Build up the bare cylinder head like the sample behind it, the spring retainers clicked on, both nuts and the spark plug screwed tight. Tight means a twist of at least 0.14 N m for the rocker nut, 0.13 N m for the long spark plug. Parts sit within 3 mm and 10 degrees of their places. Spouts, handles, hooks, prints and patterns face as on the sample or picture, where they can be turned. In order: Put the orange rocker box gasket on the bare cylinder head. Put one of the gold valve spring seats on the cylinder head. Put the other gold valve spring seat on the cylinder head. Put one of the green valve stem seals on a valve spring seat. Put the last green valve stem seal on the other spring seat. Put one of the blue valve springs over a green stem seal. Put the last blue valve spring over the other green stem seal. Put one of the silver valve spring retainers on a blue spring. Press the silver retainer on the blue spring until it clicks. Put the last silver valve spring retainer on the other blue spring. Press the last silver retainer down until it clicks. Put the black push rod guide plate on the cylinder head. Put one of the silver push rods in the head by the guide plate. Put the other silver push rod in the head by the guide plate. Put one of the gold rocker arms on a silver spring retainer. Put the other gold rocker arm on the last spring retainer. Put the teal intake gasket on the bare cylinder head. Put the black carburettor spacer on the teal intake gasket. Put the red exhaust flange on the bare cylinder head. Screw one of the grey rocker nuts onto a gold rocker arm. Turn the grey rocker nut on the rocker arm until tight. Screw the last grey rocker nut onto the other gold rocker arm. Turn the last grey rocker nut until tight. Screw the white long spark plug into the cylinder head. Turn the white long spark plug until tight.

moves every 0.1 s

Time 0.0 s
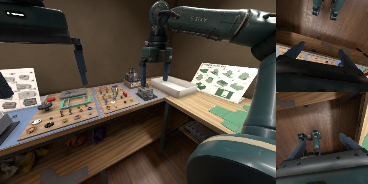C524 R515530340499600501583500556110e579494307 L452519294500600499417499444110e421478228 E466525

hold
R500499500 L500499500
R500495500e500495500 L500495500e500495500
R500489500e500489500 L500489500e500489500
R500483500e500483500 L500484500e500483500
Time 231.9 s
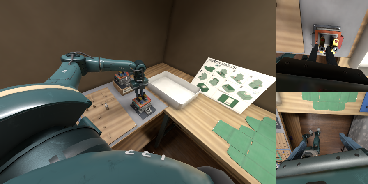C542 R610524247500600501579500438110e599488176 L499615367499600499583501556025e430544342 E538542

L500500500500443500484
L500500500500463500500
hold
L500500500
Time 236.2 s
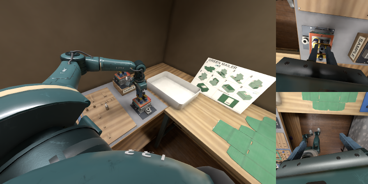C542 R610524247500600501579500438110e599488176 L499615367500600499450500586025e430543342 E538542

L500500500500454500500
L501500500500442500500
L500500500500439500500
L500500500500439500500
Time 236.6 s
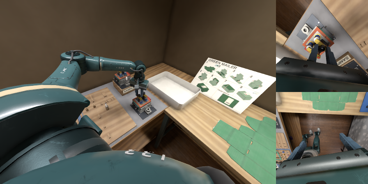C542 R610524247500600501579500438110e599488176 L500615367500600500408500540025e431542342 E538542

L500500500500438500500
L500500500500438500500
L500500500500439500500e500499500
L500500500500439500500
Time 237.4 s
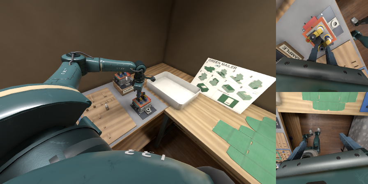C542 R610524247500600501579500438110e599488176 L500615367499600500476500403025e431543342 E538542

L500499500500439500500
L500500500500439500500
L500500500500439500500
L500500500500439500500
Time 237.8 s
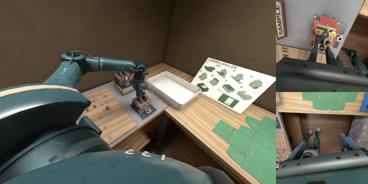C542 R610524247500600501579500438110e599488176 L500615367499600499568500427025e431543342 E538542

L500500500500439500500
L500500500500438500500e500498500
L500500500500439500500
L500500500500439500500
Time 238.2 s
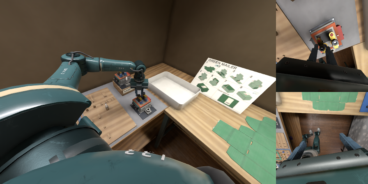C542 R610524247501600501579500438110e599488176 L500615367500600499600500495025e431543342 E538542

L500501500500439501500
L500500500500439501500
L500500500500443500484
L499500500500463500500e499497500
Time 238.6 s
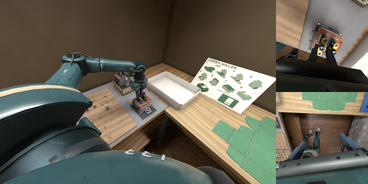C542 R610524247500600501579500438110e599488176 L500615367499600499561501579022e431545342 E538542

L500500500500485500500
hold
hold
hold
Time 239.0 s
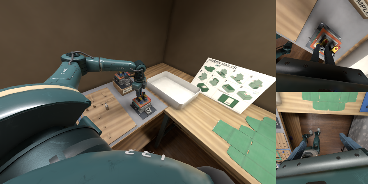C542 R610524247500600501579500438110e599488176 L499615367499600499550501586016e431543342 E538542

L500500500500504500500
L500500500500524500500
L500500500500547500500
L500500500500559500500
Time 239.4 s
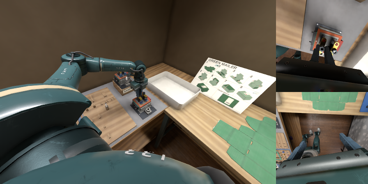C542 R610524247500600501579500438110e599488176 L499615367499600499582501557016e431544342 E538542

L500500500500561500500
L500500500500561500500
L500500500500561500500e500498500
L500500500500561500500
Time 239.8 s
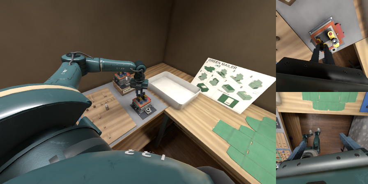C542 R610524247500600501579500438110e599488176 L499615367499600500599501484016e431544342 E538542

L500500500500561500500
L500500500500561500500
L500500500500561500500e499497500
L500500500500561500500
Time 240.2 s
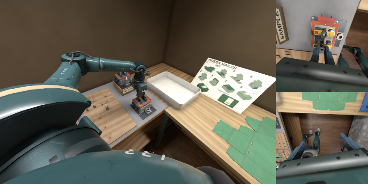C542 R610524247500600501579500438110e599488176 L500615367499600500541500409016e431543342 E538542

L500500500500561500500
L500500500500561500500
L500500500500561500500
L500500500500561500500e502497501
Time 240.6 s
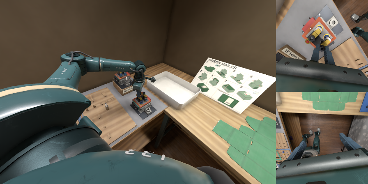C542 R610524247500600501579500438110e599488176 L500615367500600500457500410016e430543342 E538542

L500500500500562500500
L500500500500561500500
L500500500500561500500
L500500500500561500500
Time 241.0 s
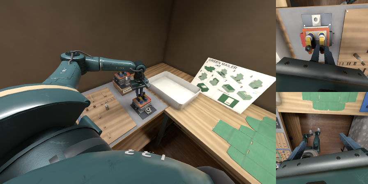C542 R610524247500600501579500438110e599488176 L500615367500600500403500475016e430543342 E538542

L500500500500561500500
L500500500500561500500e502496501
L500500500500561500500
L500500500500562500500
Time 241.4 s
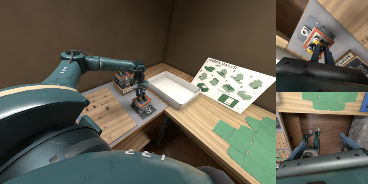C542 R610524247500600501579500438110e599488176 L499615367500600499419500559016e431542342 E538542

L500500500500557500500
L500500500500537500500
hold
hold
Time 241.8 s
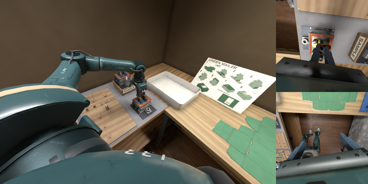C542 R610524247500600501579500438110e599488176 L499615367500600499451500587016e431542342 E538542

L500500500500500500500
L500500500500500500510
L500500500500500500509
hold
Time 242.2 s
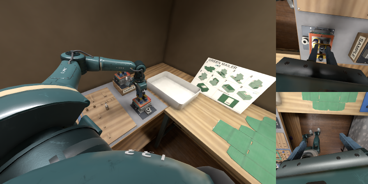C542 R610524247500600501579500438110e599488176 L499615367500600499452500587025e431542342 E538542

hold
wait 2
L500500500500496500500
L500500500500476500500
L500500500500454500500
